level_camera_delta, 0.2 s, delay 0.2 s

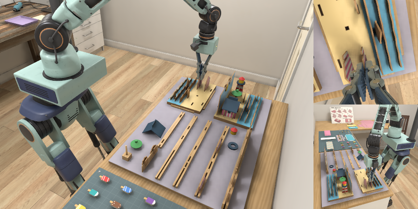R 208 573 991, -1 100 1, -89 -1 46, 2. Base. Camera 662, 0 60 80, 100 -1 0

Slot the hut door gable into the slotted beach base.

R499497499500500500498
